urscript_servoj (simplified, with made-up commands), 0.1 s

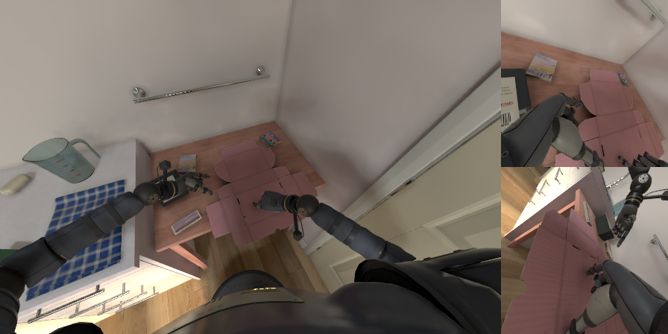R joints -2 38 -33 111 41 -38 -50, 425 -141 13, 45 -3 -89, 26 96 9, 73, tips 15 -15 122, 16 104 124, 6 44 74, -10 40 67, -22 39 60. L joints 36 50 -64 101 63 -27 80, 511 92 115, -8 -87 -49, -92 -12 37, 72, tips 15 12 123, 15 -105 124, 6 -44 74, -10 -40 66, -22 -38 60. Torso joints 787. Base. Head -10 52. Camera 122 -12 691, 61 -11 -79, -17 -98 0
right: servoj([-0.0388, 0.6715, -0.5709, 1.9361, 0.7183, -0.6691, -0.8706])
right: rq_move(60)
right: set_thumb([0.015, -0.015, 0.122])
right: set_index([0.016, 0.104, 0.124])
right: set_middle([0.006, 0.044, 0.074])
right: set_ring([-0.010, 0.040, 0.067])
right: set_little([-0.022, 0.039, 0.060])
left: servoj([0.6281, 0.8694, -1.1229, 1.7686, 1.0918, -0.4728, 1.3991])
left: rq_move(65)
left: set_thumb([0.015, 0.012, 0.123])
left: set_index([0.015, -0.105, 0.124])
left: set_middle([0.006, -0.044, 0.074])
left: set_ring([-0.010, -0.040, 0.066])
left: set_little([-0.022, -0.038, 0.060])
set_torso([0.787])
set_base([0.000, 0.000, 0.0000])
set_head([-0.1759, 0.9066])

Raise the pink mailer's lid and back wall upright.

right: servoj([-0.0979, 0.6937, -0.5793, 1.9091, 0.7194, -0.4772, -0.9476])
right: rq_move(99)
right: set_thumb([0.019, -0.009, 0.124])
right: set_index([0.017, 0.095, 0.126])
right: set_little([-0.021, 0.039, 0.060])
left: servoj([0.6337, 0.8521, -1.1321, 1.7357, 1.1105, -0.4640, 1.3733])
left: rq_move(66)
left: set_little([-0.021, -0.039, 0.060])
set_base([0.000, 0.000, -0.0005])
